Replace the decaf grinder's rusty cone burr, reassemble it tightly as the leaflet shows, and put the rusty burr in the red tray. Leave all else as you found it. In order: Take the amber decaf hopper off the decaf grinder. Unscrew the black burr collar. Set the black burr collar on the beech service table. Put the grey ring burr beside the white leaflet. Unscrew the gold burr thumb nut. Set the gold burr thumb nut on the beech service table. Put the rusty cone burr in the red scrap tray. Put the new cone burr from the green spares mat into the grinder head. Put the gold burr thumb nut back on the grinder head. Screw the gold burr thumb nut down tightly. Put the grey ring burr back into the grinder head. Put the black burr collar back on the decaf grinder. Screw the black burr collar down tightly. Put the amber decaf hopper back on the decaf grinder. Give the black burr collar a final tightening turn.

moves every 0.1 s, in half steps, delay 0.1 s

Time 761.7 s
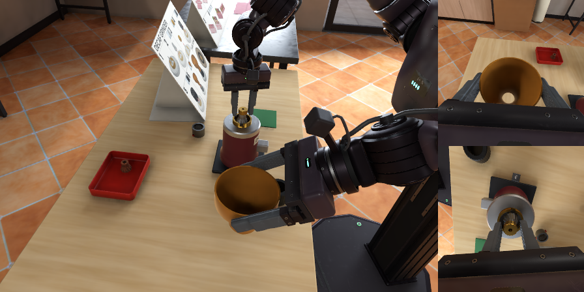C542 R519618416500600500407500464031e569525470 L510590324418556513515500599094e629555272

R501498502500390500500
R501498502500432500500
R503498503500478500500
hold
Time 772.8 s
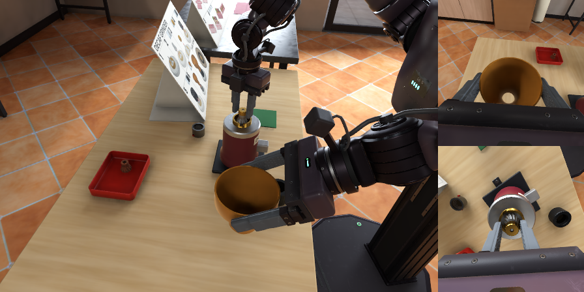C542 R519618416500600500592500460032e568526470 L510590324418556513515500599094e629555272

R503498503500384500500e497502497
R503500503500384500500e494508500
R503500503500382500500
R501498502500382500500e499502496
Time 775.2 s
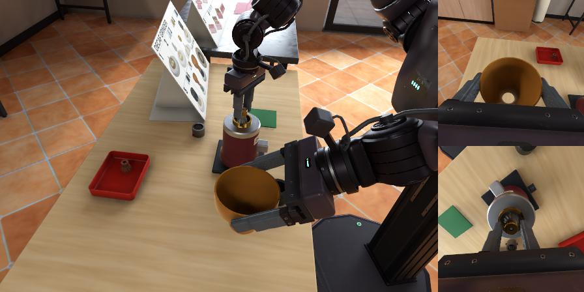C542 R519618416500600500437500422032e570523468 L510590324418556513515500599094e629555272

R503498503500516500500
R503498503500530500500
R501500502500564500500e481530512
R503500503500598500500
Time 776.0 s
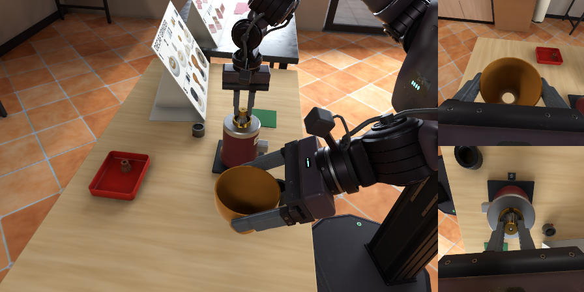C542 R519618416500600500403500526023e566531473 L510590324418556513515500599094e629555272

R500498503500618500500e498502494
R500498503500616500500e498502494
R500498503501616502500e498500494
R500498503501618502500e498502494
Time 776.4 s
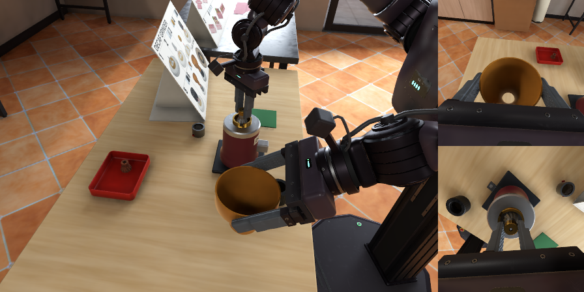C542 R520618416501600500460500592023e565531473 L510590324418556513515500599094e629555272

R498498504501618502500e499498493
R498498504501618502500e499500493
R498498504501616502500e498498491
R498498504500618500500e496502493
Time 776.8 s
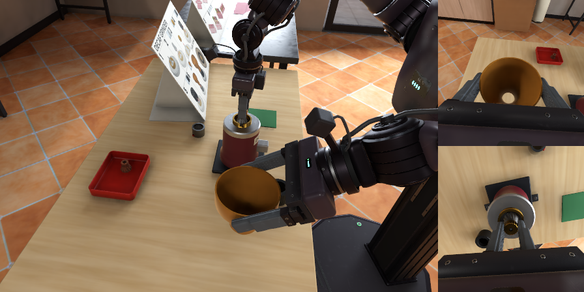C542 R520618415500600500546500589023e565531473 L510590324418556513515500599094e629555272

R498498504502618499500e498500491
R500498506503618500500e499498490
R500498506503618500500e498502494
R500498506501616502500e498500494
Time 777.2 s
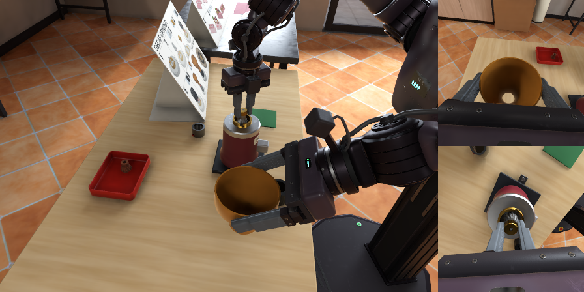C542 R519618415500600500598500519023e565532473 L510590324418556513515500599094e629555272

R500498506500618500500e498502494
R501498502500618500500e499498490
R500498500500618500500e498502494
R498498501500620500500e498502494
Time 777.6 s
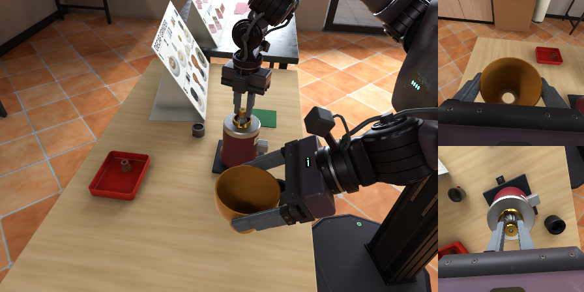C542 R519618416500600500577500437022e565531473 L510590324418556513515500599094e629555272

R500498503500620500500e496506498
R501498504500612500500
R501498504500570500500
R502498506500526500500
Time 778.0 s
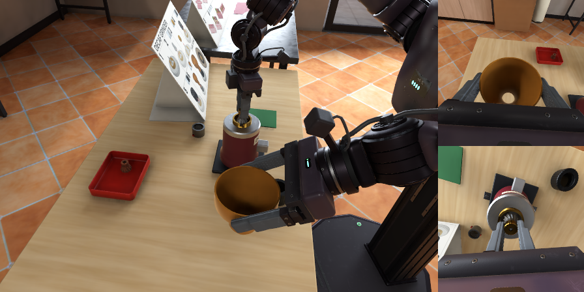C542 R519618415501600500515500401022e564533473 L510590324418556513515500599094e629555272

hold
hold
R501498504500522500500
R503498503500538500500e499498493
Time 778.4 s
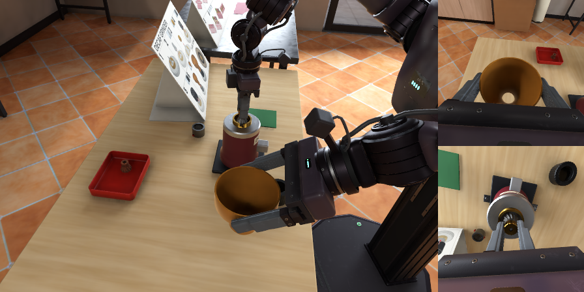C542 R519618415500600500507500400022e564534474 L510590324418556513515500599094e629555272

R503498503500528500500
hold
hold
R501500504500502500535
hold
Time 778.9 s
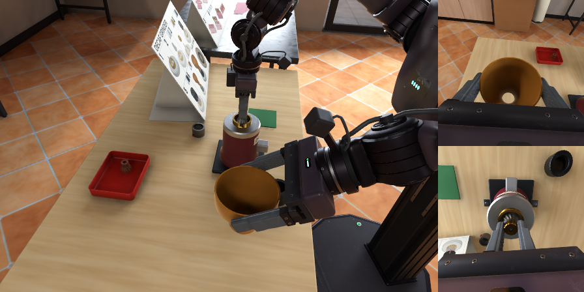C542 R519618415501600500496500400022e564533474 L510590324418556513515500599094e629555272

hold
hold
hold
hold
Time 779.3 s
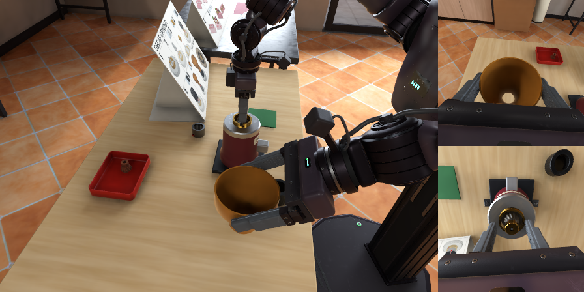C542 R519618416501600500495500400057e564533474 L510590324418556513515500599094e629555272

R503494500
R504482502
R502468506500496503500e513476494
R497458521498474507500e523468511
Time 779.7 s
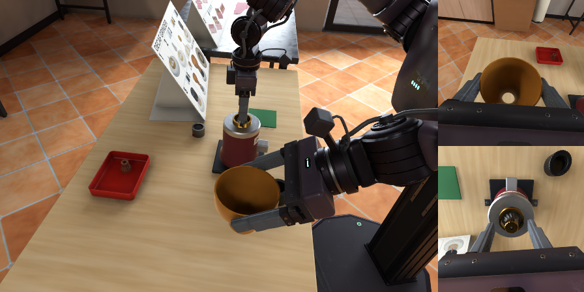C542 R519615416500600500496500400057e566531473 L510590324418556513515500599094e629555272

R493460538496450514500e529474536
R489478560499426520500e536484559
R486496571501408526500e541494573
R483504574504402529500e540508582
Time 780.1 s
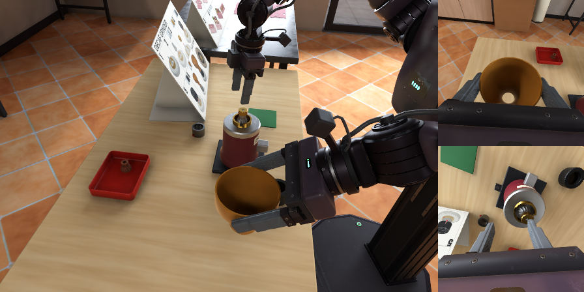C542 R516610427487599495547502412057e574527486 L510590324418556513515500599094e629555272

R483506571508402530500e536532586
R483510566513404533500e530550583
R484514557519406537500e529558576
R481520548525408537500e527560564
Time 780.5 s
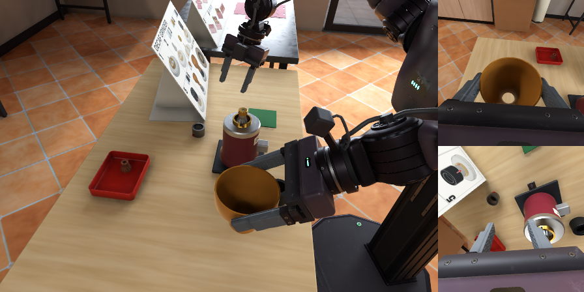C542 R512612441468594488591526467057e583536506 L510590324418556513515500599094e629555272

R480530541529410539500e526566557
R478536530533410540500e524570548
R479542521537414542500e523562538
R478550514544416544500e522556531
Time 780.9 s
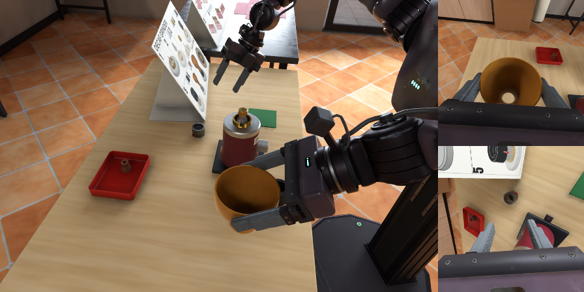C542 R507620448451585482577552537057e589551517 L510590324418556513515500599094e629555272

R477554507547420547500e517550522
R477560499549422547500e513550518
R476562494552426547500
R475564493558430548500
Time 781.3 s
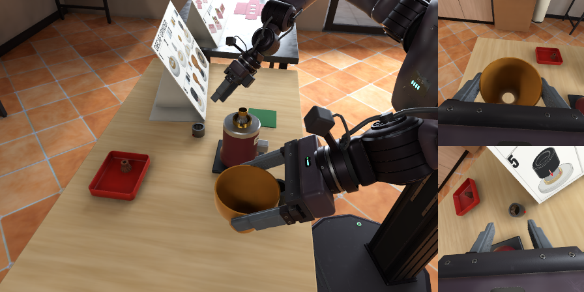C542 R501633449435573478521545587057e592561521 L510590324418556513515500599094e629555272

R476562491559434549500
R481554493555442545500e485530495
R486544496546456537500e489534496
R493524498527476522500e489526496
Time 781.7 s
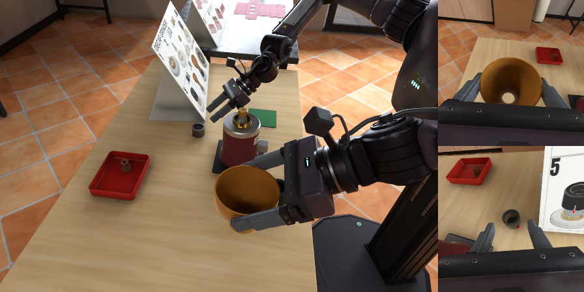C542 R496646448424559475472505596057e590567521 L510590324418556513515500599094e629555272

R497506497
R502498496500498503500
hold
hold
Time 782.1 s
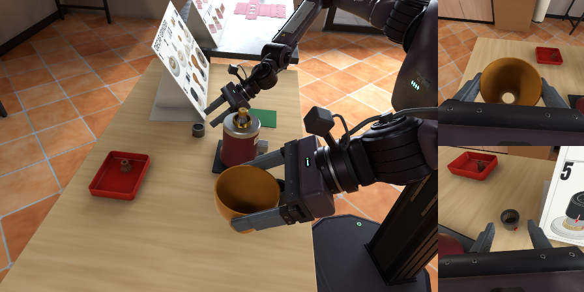C542 R496647447422557475469500595057e590569520 L510590324418556513515500599094e629555272

hold
hold
R502498499
R502498496
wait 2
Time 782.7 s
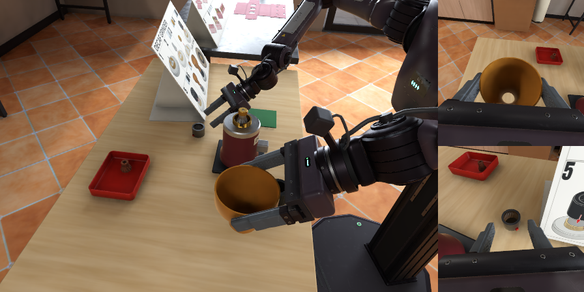C542 R496647447422557474469500595057e589569520 L510590324418556513515500599094e629555272

hold
R488508495
R472518490e470514481
R467524489
R469524490
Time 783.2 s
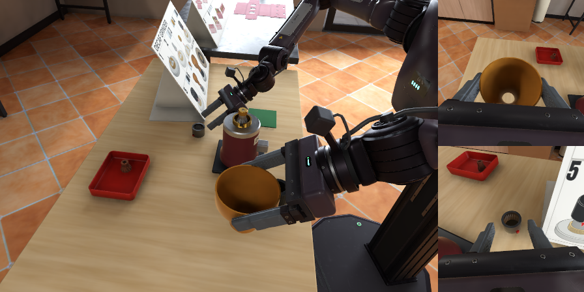C542 R492650445422558474469500595057e585571517 L510590324418556512515500599094e629556272

R476514491
R485510495
R493504498
hold
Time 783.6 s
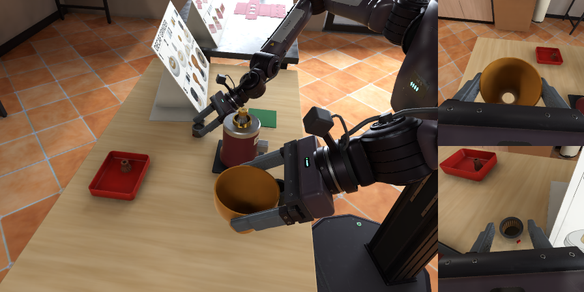C542 R487653444422557474469500595057e581572514 L510590324418556513515500599094e629556272

hold
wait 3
R503498503
hold
R501498502500498500500
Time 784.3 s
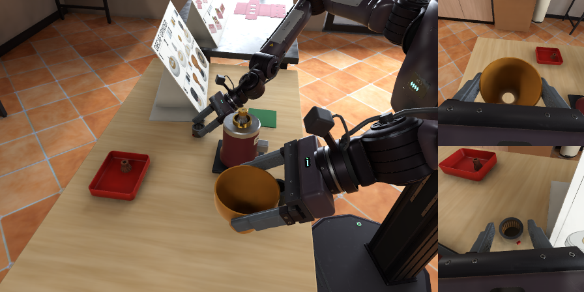C542 R487653444422557474469500595057e581572514 L510590324418556513515500599094e629556272

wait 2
R503500500500500500460
R503500500500500500460
R502498499500500500460
hold
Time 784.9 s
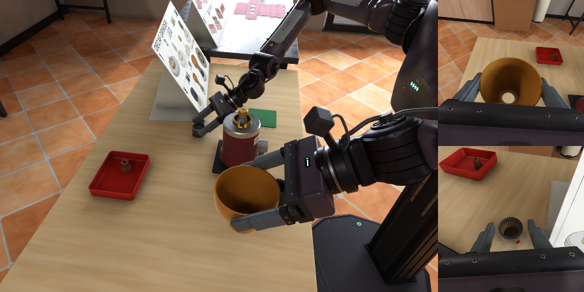C542 R486654444423558474468500595052e581572514 L510590324418556513515500599094e629556272

R501498502500500500460
R501498502500500500490
R503490500500500500490
R503478500500500500490
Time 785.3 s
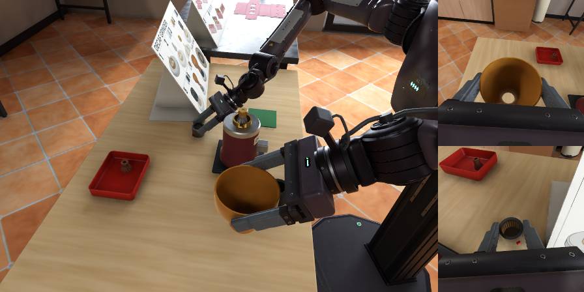C542 R486653444423558474468500595040e581572514 L510590324418556513515500599094e629556272

R507450502500498500500
R515416502500490500500
R527390503502482499500
R538382501502474496500
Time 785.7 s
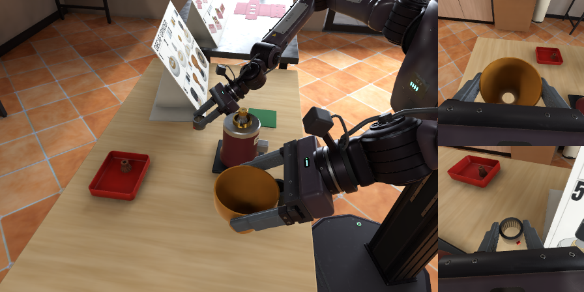C542 R489640444424558470463500593040e589568520 L510590324418556513515500599094e629556272

R549384486502468496500e549478526
R558392463502464499500e534478515
R565406437502464499500
R570426417499466498500
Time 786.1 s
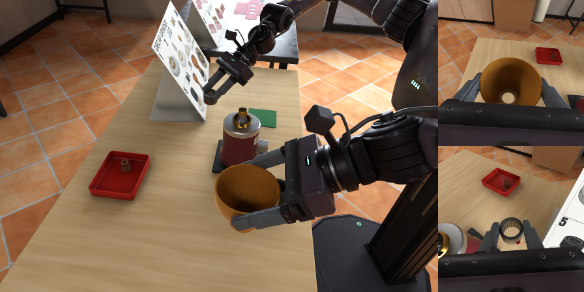C542 R500616439435560454442500581040e598563525 L510590325418556513515500599094e629555272

R570436404498468501500
R571438400497468503500
R562458419497472503500
R540498449497482503500
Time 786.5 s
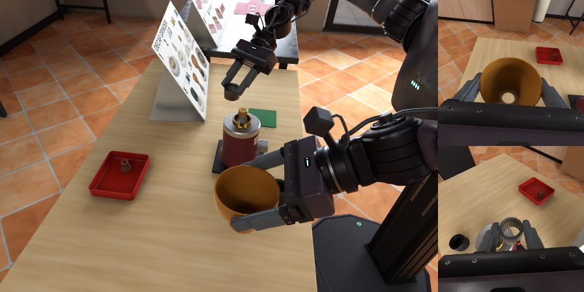C542 R515602419447559439424500565040e595560523 L510590324418556513515500599094e629555272

R520522474
R508526493498496501500
R504518502
hold
